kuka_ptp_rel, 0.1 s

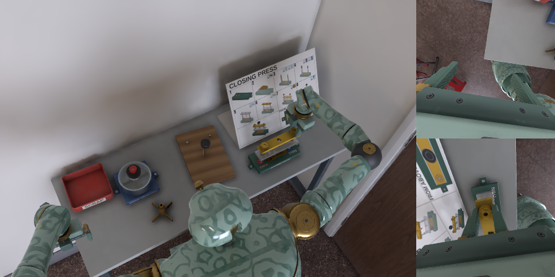R joints 124 77 -119 92 -116 101 -114, 463 -503 145, 0 0 -100, -99 -10 0, 26. L joints 19 131 -15 130 143 -74 44, 335 399 231, 0 0 -100, 0 -100 0, 110. Torso joints 275. Base. Camera -220 235 1559, 47 -25 -85, -42 -91 3

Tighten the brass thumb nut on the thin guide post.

R: PTP_REL {A1 -1.10, A2 0.12, A3 1.36, A4 0.23, A5 -0.79, A6 0.42, A7 12.95}
R: GRIP(0.0)
